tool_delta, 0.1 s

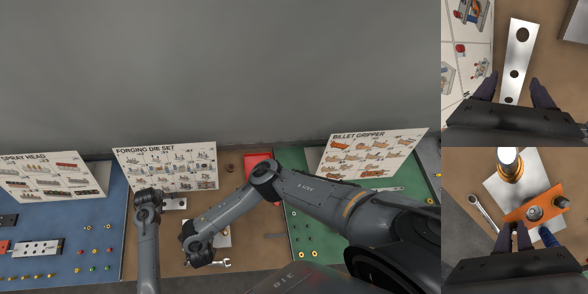R -62 905 -91, 0 100 0, 31 0 95, 16. L -273 941 84, 0 100 0, 5 0 -100, 68. Base. Head -29 69. Camera 996, 0 93 36, 100 0 0

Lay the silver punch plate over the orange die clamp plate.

R500500500500500514484 L500500500 B500500500
